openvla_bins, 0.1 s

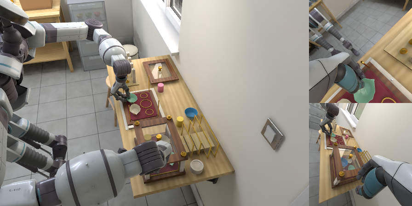R 18 248 935, -1 73 69, 50 -59 63, 17, tips 21 39 153, 34 77 154, 9 77 154. L -176 -34 1490, 47 60 65, 88 -35 -32, 0, tips 21 -47 153, 34 -66 155, 9 -66 154. Base. Camera 1067, 1 -72 -70

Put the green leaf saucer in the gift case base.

128 128 128 128 128 128 38 128 128 128 128 128 128 128 128 128 128 128 128 128 128 128 7 128 131 128 128 126 128 128 126 128 128 128 128
